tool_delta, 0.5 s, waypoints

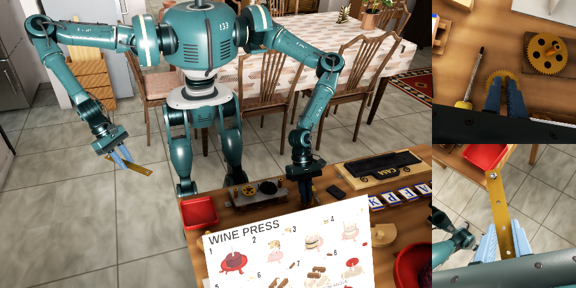R -312 669 759, 45 86 -24, -48 1 -88, 24. L 302 775 693, 13 86 -49, -96 0 -26, 11. Base. Camera 816, -1 61 79, 100 1 0

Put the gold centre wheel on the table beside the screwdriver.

R500500500500500500477 L499500501500500500515 B500500500
